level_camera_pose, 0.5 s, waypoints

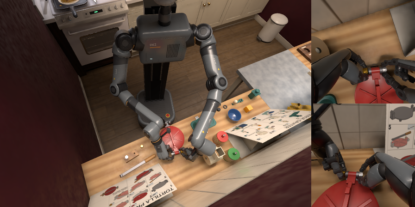R 134 1031 178, 56 82 6, 3 5 -100, 5, tips 18 33 123, 25 65 125, 6 44 75, -13 40 67. L 207 1032 194, -59 67 45, -42 -73 54, 6, tips 16 -33 124, 25 -65 125, 6 -44 75, -13 -40 67. Base. Camera 1070, 3 89 45, 100 -4 0
R533758295556582506503505400005t500500500i500500500m500500500r500500500 L552758298441567545458427554006t500500500i500500500m500500500r500500500 B500500500

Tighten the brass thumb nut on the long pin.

R534758295553583516502517401000t501512496i499483494m500500494r500500494 L552758298444575535455437563000t502485494i499518495m500500495r500500495
